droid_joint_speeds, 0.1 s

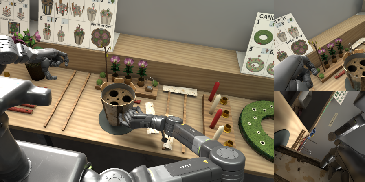R joints 87 67 -117 101 11 48 -29, 445 -174 987, 72 68 -16, -69 73 1, 34, tips 13 13 117, 15 80 117, 6 45 63, -10 43 56, -22 42 51. L joints 66 36 -30 121 66 -94 52, 439 96 1176, 5 -38 -92, -95 28 -16, 39, tips 15 -10 115, 15 -84 116, 6 -44 74, -10 -40 66, -21 -39 60. Torso joints 326. Base. Camera -176 -280 1796, 68 8 -73, 17 -98 6

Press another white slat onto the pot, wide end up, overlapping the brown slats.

[0.00, 0.04, -0.01, 0.00, -0.02, 0.03, 0.00, 0.66, 0.005, -0.006, -0.013, 0.000, 0.000, 0.000, 0.000, 0.000, 0.000, 0.000, 0.000, 0.000, 0.000, 0.000, 0.000, 0.00, 0.00, 0.00, 0.00, 0.00, 0.00, 0.00, 0.59, 0.000, 0.000, 0.000, 0.000, 0.000, 0.000, 0.000, 0.000, 0.000, 0.000, 0.000, 0.000, 0.000, 0.000, 0.000, 0.000, 0.000, 0.000, 0.00]
